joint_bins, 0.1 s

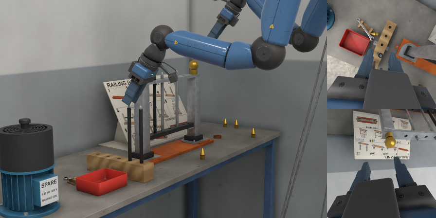R joints 6 19 114 14 -100 162, 613 -219 443, 55 19 -81, -32 95 0, 56. L joints 14 7 97 -1 -74 2, 573 340 258, 48 14 -86, 27 -96 0, 36. Torso joints 822. Base. Camera -434 1479 483, 60 -78 -17, -79 -61 -1

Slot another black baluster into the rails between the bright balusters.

128 128 128 128 128 128 151 128 129 123 128 132 128 0 128 128 128 128
